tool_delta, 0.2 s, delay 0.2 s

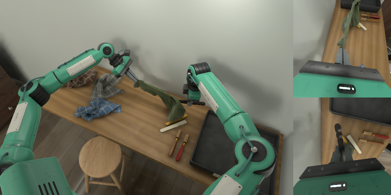R 207 787 559, -1 100 1, -7 1 -100, 18. L -58 782 698, 64 73 -24, -43 8 -90, 2. Base. Camera 927, 0 80 60, 100 0 0

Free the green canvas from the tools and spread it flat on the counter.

R509503502499503499483 L486497486501498499498 B500500500
